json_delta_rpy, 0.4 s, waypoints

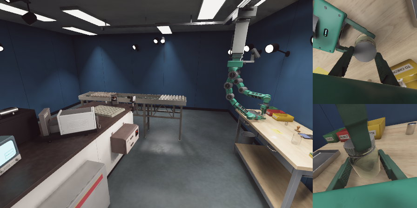R 460 -105 41, 69 70 -17, 71 -70 0, 70. L 457 -108 94, 1 0 -100, 51 86 0, 59. Base. Camera 109 -2556 836, -49 82 -29, 86 51 0

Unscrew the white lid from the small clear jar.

{"right": {"position": {"x": 0.7, "y": 0.0, "z": -0.5}, "rotation": {"roll": -0.1, "pitch": 0.2, "yaw": -0.2}, "grip": 0.59}, "left": {"position": {"x": -1.2, "y": 0.5, "z": 2.5}, "rotation": {"roll": -0.1, "pitch": 0.0, "yaw": 50.8}, "grip": 0.48}, "base": {"forward": -0.1, "left": 0.0, "turn_left": 0.0}}
